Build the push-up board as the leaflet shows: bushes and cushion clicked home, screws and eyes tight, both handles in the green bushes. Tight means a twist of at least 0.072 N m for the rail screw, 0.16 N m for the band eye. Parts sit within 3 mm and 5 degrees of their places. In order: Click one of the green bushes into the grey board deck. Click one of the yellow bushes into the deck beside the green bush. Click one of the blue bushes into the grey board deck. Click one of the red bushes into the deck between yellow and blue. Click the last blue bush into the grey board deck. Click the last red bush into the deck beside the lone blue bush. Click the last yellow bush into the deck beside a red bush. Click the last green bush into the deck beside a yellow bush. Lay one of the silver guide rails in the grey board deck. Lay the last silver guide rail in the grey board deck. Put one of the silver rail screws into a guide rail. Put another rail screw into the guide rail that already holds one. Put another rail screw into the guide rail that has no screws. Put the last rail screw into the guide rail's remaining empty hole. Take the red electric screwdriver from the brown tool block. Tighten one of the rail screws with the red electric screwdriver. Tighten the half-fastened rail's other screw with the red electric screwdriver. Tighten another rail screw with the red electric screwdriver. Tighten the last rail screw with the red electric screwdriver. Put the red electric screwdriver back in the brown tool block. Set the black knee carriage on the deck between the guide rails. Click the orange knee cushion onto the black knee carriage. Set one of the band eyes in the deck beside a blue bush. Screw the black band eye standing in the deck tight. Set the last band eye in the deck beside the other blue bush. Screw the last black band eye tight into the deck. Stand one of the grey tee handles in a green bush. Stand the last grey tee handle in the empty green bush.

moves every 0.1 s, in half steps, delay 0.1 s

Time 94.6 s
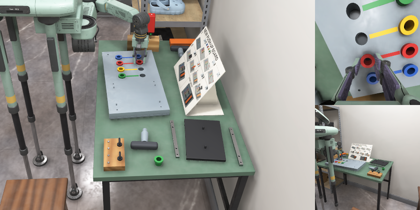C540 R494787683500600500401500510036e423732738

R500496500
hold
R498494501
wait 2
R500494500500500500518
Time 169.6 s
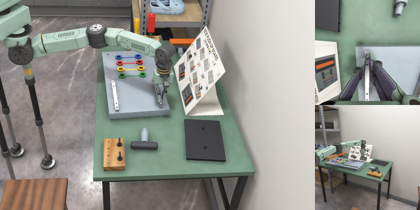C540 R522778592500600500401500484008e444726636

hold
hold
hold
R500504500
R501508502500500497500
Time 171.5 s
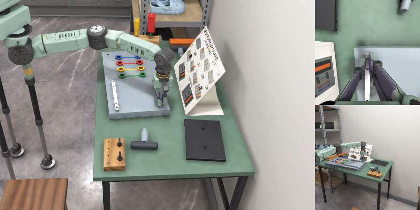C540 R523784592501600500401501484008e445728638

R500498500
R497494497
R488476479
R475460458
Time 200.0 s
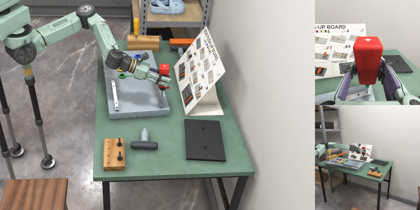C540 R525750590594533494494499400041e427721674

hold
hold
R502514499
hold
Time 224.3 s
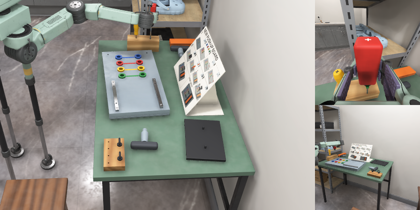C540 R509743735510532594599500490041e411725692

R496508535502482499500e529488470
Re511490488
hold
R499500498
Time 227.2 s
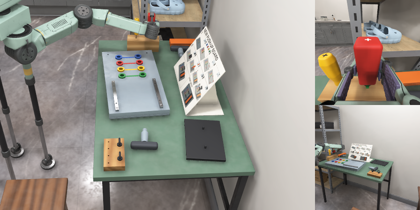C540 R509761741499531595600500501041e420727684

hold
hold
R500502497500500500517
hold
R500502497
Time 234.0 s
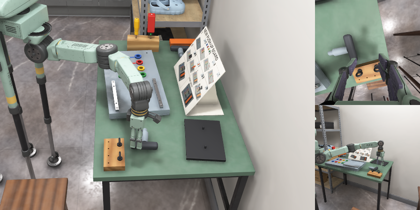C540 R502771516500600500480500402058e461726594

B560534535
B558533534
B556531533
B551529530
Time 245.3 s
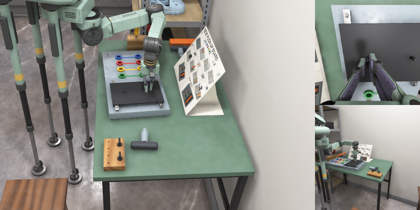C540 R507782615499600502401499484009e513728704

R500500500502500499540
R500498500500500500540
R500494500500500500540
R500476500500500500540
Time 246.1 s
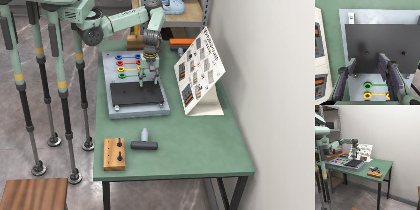C540 R506772617500600501402500481065e512723705

R482416547501478502500
R482418547501478502500
R483420548501478502500e467466536
R483418548501478502500e466466534
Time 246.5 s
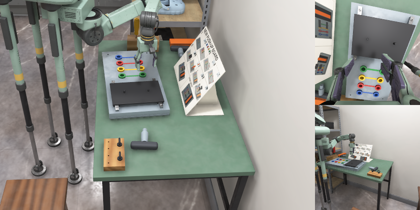C540 R502755627500600501406500466072e505715713

R482418547500478500500e463464534
R482416547500478500500
R485420547501478502500
R500432547501482502500
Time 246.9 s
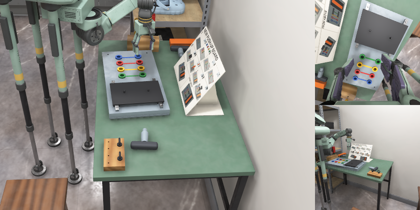C540 R499737637500600500412500452072e498708721

R519452547501484502500
R537488563501482502500e449490548
R550524581501478502500e441508563
R555542590502474499500e432512568
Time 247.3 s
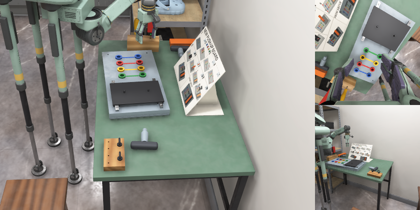C540 R503731648499600501419499441072e490704728

R556546591502474499500e432514562
R554542588502476499500e443518551
R553544591500476500500e442516546
R556544591499476498500e440506538
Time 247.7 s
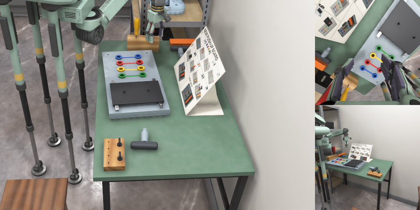C540 R515740667498600501431499427072e477707741

R554542588500476497500
R556544591502474499500
R554544588502474499500
R556546591502474499500
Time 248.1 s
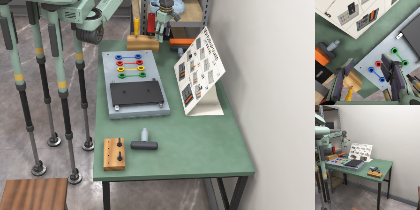C540 R526749685498600500445499416072e467711748

R555544590502476499500
R554542588502476499500e478496508
R555544590500474497500e481492506
R555542590500474497500e493502504
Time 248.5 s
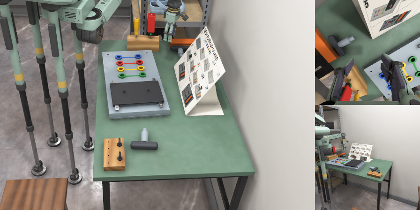C540 R537758704498600500461499408072e463715751

R558544590500476497500e508520504
R558544590502476499500
R556544588502476499500
R555544587503476497500
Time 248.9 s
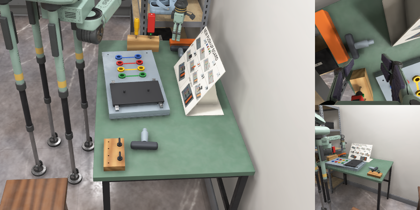C540 R548767723498600499478499402072e464717752

R555544590503474497500
R556544588500474497500
R556544588500476497500
R558544587502476499500
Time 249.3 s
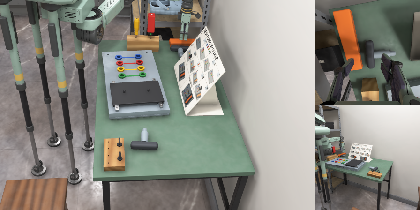C540 R559776741499600499496499400072e469723750

R553542581502476499500
R535536551
R515526518503494497500
R504514499
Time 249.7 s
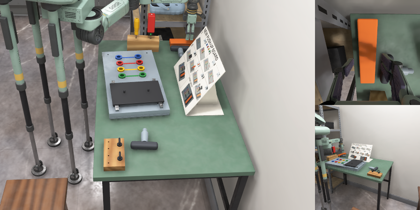C540 R567784755499600499509499400072e478728746

R503508497
hold
hold
hold
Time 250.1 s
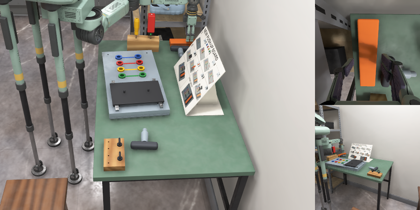C540 R568786755499600500509500400072e478729747

hold
hold
hold
R502500499
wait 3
R494520500
R492540499500502500500
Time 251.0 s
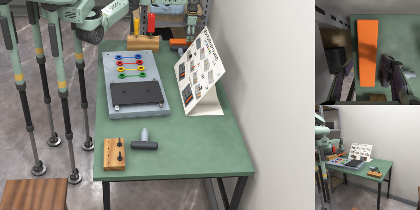C540 R568786755500600500509500400072e478729746

R492552499
R497548500
R500530500
R500512500
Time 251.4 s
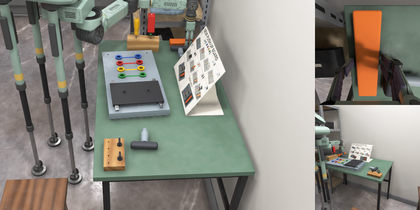C540 R567796755499600500508500400072e477733748

hold
hold
R500500500500500500474
hold
hold
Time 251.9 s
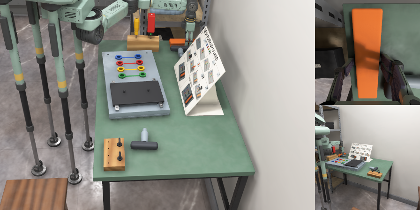C540 R567796755500600500508500400071e477734748

hold
hold
hold
hold
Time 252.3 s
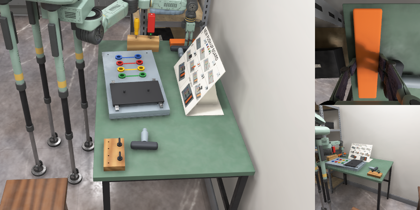C540 R567796755500600500508500400051e477734748

hold
R500480500
R499444498
R492416488
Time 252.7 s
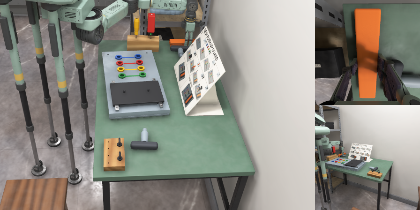C540 R567795755499600500508500400048e477733748

R481410474
R467426455
R453442432498498501500
R441460414
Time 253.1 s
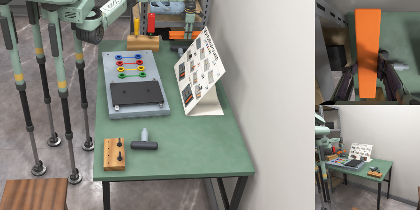C540 R563779750500600500508500400048e473725749

R435472408498498501500
R435480408498498501500e458486515
R435482408498498501500
R434482406
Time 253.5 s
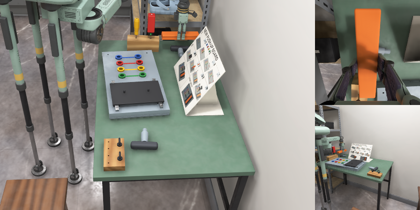C540 R551772732500600501510501400048e463719752

R434480406498498501500
R434482404
R439482403
R440482401497498503500
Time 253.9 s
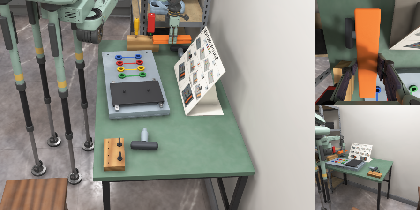C540 R537768713500600501511501401048e457715753

R442480400
R446480402498498501500
R445480397
R448482398498498501500e530480480
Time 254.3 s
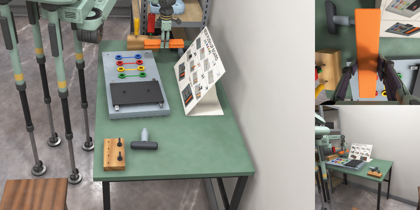C540 R525764693500600501512501401048e457709751

R451482395e551504480
R453482395e560502475
R454480393498498501500e571500466
R458480394e576496457
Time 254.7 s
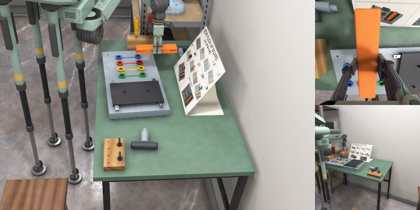C540 R515760671500600501513501401048e466707747

R459482393e578490447
R461482392498498501500e585496439
R460480390e584492426
R462480390e588502418
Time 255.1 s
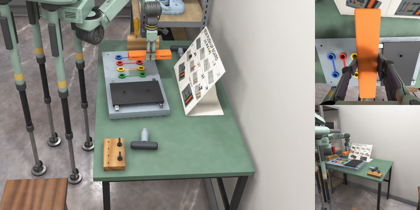C540 R506756650500600501514501401048e482705736

R464480392498498501500e579494410
R462486390e581504400
R462494393498498501500e568500395
R466514403e565520400
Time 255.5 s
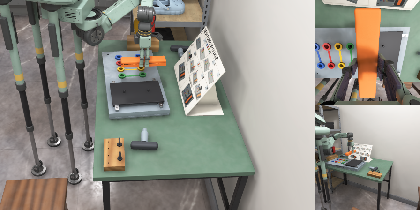C540 R498753628499600501516501401048e498704717

R475540427e549528422
R485562455e533532456
R493574480e519530482
R496578493e513532497
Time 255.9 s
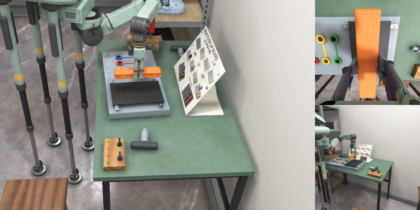C540 R493759612499600501516501401048e509708700

R502580499e511534504
R500564500
R501534502
hold
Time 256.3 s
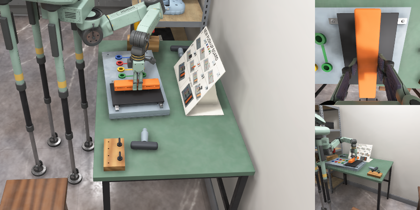C540 R492775611499600500516500401048e512714699

R501500502
hold
hold
hold
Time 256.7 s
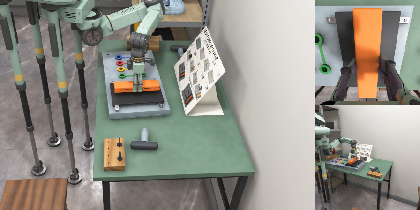C540 R492776611499600500516500401053e512715700

R500502497500498500500
R499504496
R499506496500498497500
R499506498
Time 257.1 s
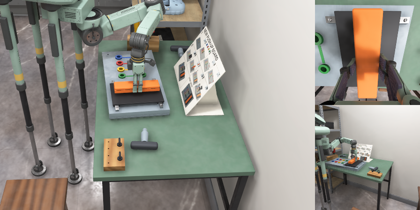C540 R492777611499600500517500401054e512715699

R500508500500500500500
R500510500
hold
hold
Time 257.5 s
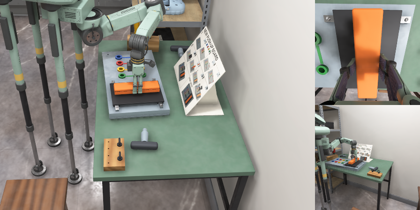C540 R492778610500600500517500402055e512715699

hold
R500510500
R500522500
R500528500
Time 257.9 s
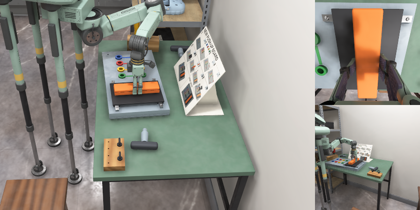C540 R492780610499600500517500402055e512716699

R500526500
R500524500
hold
hold
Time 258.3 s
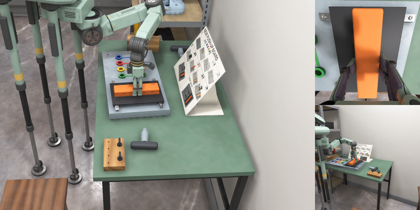C540 R492782610500600500517500402055e513716698

hold
R500514500
R500506500
R500498500
R500492500
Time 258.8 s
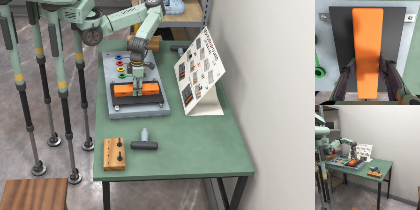C540 R492782610500600500517500402055e512716699

R500490500
hold
hold
hold
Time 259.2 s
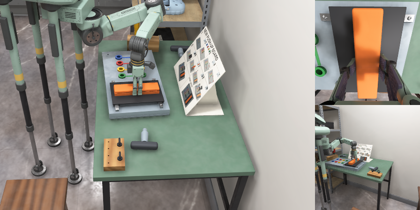C540 R492781610499600500517500401055e512716699

R500502500
R501506502
R500506503
hold
hold
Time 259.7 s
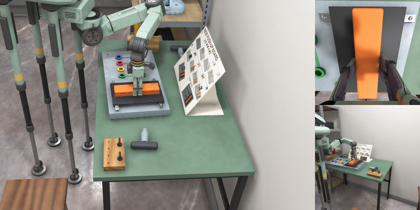C540 R492782611500600500517500401055e512716699

hold
R500498500500500500515
hold
hold
R500494500
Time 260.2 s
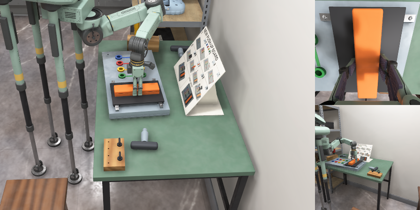C540 R492781611500600500517500401061e512716699

R500474500
R500452497500502500500
R498448488500518500500e501490486
R496460477500536500500
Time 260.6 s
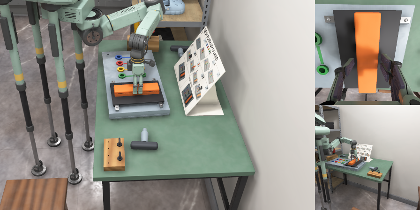C540 R492776611500600500517500401070e511714699

R494480468501552502500
R493494464501562502500
R493502461500566500500
R494502458499568498500
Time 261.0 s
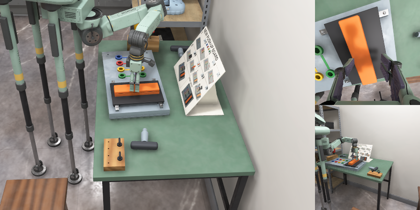C540 R491771605499600500484500401070e514715692

R494502458500566500500
R494502458500566500500
R492502460500566500500e512524453
R492502460499568498500e511528451
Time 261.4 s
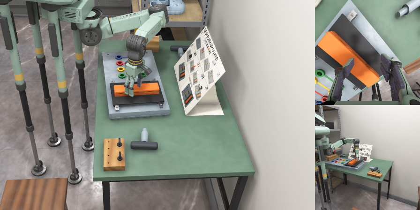C540 R490771597499600501440500420070e517719682

R492504460499566498500e508522454
R492502460500566500500
R492502460500566500500
R493502461500566500500
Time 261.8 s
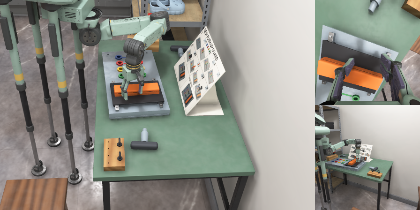C540 R488772588500600501410500457070e519723672

R492502460499568498500
R492502460499566498500
R494502458500568500500e496496461
R493502461500566500500e493486464
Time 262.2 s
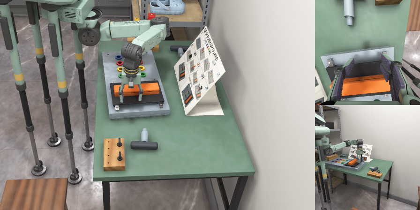C540 R487772580500600501400500503070e519726663

R492500460498566501500e493490464
R493502461498562501500
R498502476500540500500
R498500491499516498500
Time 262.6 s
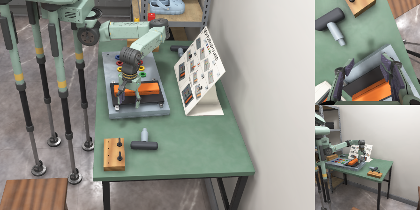C540 R485772571500600501412499548070e517724655

hold
R500500500
hold
hold
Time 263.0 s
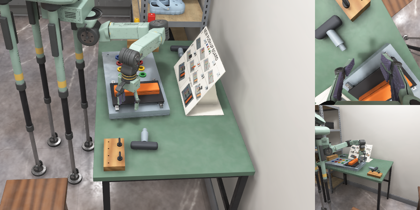C540 R485772570500600500416500554070e517724654

R497500484500526500500
R494500468500552500500
R492502460500566500500
R492502460500566500500
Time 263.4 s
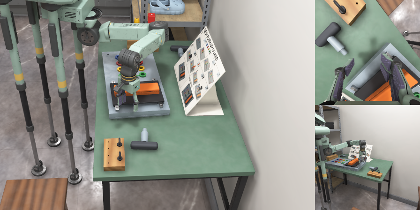C540 R485772567500600500427500568070e517725650

R492502460500566500500
R494502458500568500500
R494502458500568500500
R492502460499568498500
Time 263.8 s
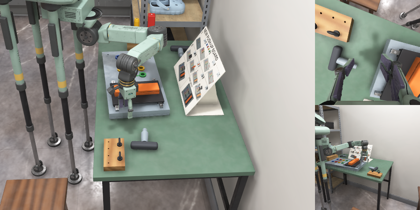C540 R483773559500600500466500594070e515727642

R492502460499566498500
R493502461500566500500
R492502460500568500500
R492504460500566500500
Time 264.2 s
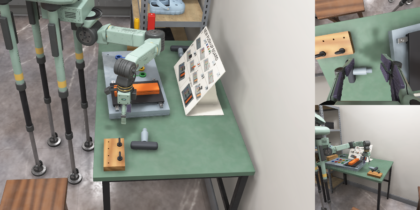C540 R482773550500600500513500599070e512728634

R492502460499566498500
R493502461497566500500
R493502461498566501500
R493502464500566500500
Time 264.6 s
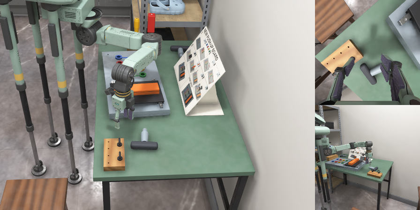C540 R480774542501600500557500582070e508729627

R494502465499566498500
R494502468499568498500
R494502471500566500500e482508473
R495504473500564500500e484512475
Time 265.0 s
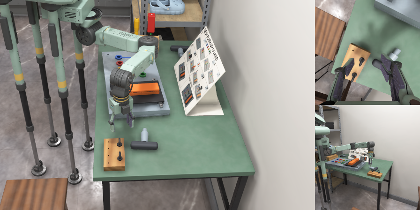C540 R479774535500600500589500546070e504730620

R494512465500552500500
R495518463499536498500
R495516473499520498500
R497508490
